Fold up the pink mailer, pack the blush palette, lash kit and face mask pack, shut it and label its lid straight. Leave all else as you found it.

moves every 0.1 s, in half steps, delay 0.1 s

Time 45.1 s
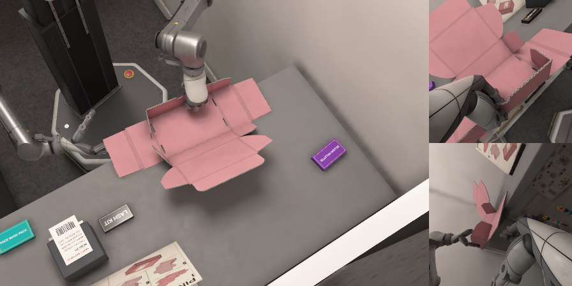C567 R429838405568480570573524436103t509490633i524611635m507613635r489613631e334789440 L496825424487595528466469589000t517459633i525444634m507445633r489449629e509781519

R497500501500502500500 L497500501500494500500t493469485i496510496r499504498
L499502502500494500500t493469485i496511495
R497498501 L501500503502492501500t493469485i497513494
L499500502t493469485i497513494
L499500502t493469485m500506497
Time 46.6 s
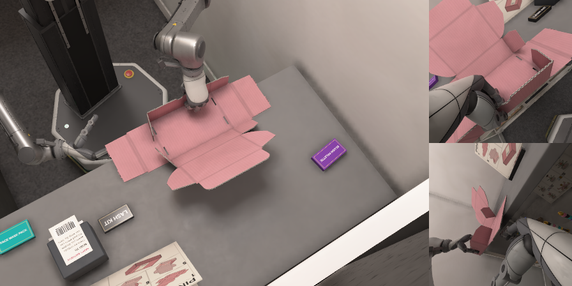C567 R431836399570479568571524434103t509490633i524610636m507612635r489612631e336789438 L495825424484595527460469586000t517459633i525444634m507445633r488449628e507782519

R506454500t500503500i501501499m500497500r500497500 Lt493469485i496512495m499505498
R508450501498498504500m500495500r500495500 Lt493469485
R513446501494494510500t500502500i501496500r500495500 Lt493469485
R519446501490490518500t501503500i501495500m500495500r500495500 Lt493469485i497514493m499506497
R527448503488488523500t501504500m500495500r500496500 Lt493469485
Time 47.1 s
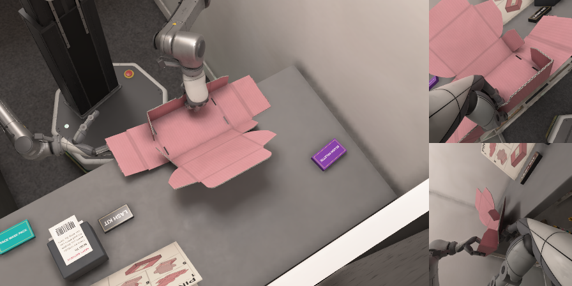C567 R434824399570484570571526435096t510495634i524608635m507607635r489607631e328786438 L495825424484595527460469586000t517459633i524444635m506444633r488449628e507782519

R534450506488486523500i501495500e462472434 Lt493469485
R538454507488486523500t500501500i501498500m500499500e473474426 Lt493469485
R540460508486486524500t500512501i500493501m500496500e490478426 Lt493469485
R543466507486486522500t501522501i500488501m500493500 Lt493469485
R546472504489488521500t500521500i500488501 Lt493469485
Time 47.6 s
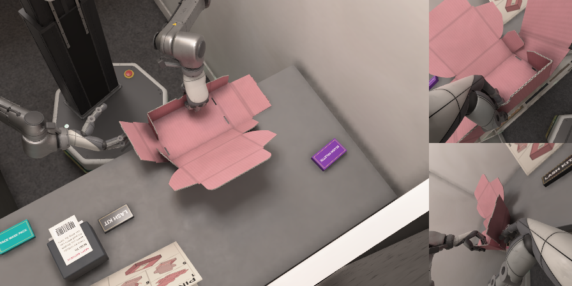C567 R442812400561508579572535441084t510501634i525601636m506602635r489603631e320779421 L495825424484595527460469586000t517459633i524444634m506445633r488449628e507782519

R551482497490490520500t499491499i501505499m500503500 Lt493469485
R551494482491492516500i501512499 Lt493469485
R548510464i501515498 Lt493469485r501504498
R545522449t499494499i501509499 Lt493469485
R543528440i501506499 Lt493469485
